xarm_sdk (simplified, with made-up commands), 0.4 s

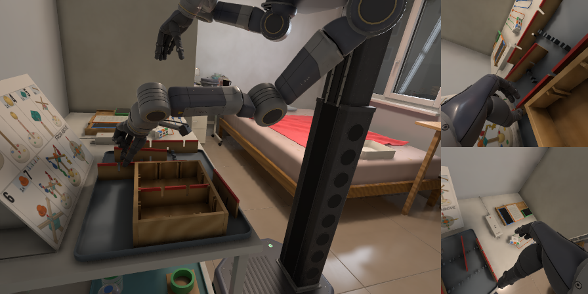R 466 -173 1128, 2 12 -99, 55 -83 -9, 96, tips 15 -12 123, 21 106 124, 4 106 125, -13 107 122, -28 104 102. L 594 14 848, 38 -5 -92, -4 100 -7, 20, tips 15 -30 124, 24 -65 125, 6 -65 125, -10 -41 66, -21 -39 60. Base. Camera 545 689 1150, -30 -89 -35, -96 28 10
right.set_servo_cartesian([465.8, -173.0, 1128.1, -174.9, -4.9, 32.8])
right.set_gripper_position(850)
right.move_thumb(14.9, -12.0, 123.1)
right.move_index(21.1, 105.6, 124.2)
right.move_middle(3.9, 106.3, 125.3)
right.move_ring(-12.5, 106.7, 121.6)
right.move_little(-28.1, 104.3, 102.2)
left.set_servo_cartesian([594.2, 14.2, 847.7, -175.9, 22.3, -176.4])
left.set_gripper_position(178)
left.move_thumb(15.0, -29.5, 124.2)
left.move_index(23.7, -64.6, 125.2)
left.move_middle(6.0, -64.6, 125.1)
left.move_ring(-9.8, -40.6, 66.2)
left.move_little(-21.4, -38.9, 59.7)
base.move(0.0, 0.0, 0.0)

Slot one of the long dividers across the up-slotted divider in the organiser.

left.set_servo_cartesian([594.2, 14.9, 831.7, -175.9, 22.4, -176.4])
left.set_gripper_position(175)
left.move_thumb(15.0, -29.8, 124.3)
left.move_index(23.7, -64.8, 125.3)
left.move_middle(6.0, -64.8, 125.2)
left.move_ring(-9.9, -40.1, 66.9)
left.move_little(-21.1, -38.6, 60.1)
base.move(-0.1, 0.0, 0.0)
